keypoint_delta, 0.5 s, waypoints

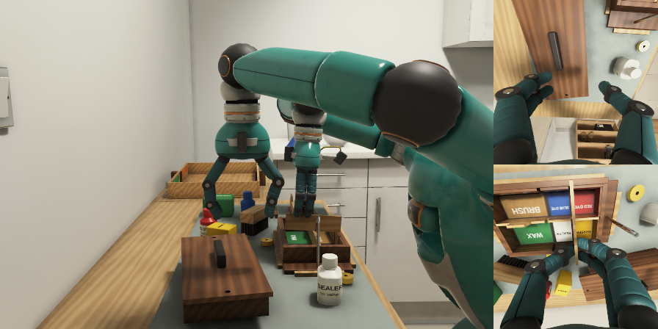R 114 252 895, -8 100 -4, -2 -4 -100, 0, tips 0 -7 145, 12 8 146, -12 8 146. L -9 196 709, -1 100 0, 100 1 -1, 70, tips 0 44 146, 12 -43 147, -12 -43 146. Base. Camera 1197, 0 17 99, 100 2 0

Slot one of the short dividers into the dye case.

R501510502501500501501500501t500521488i500485492m500485493 L500500500504500500495500500t500500500i500500500m500500500
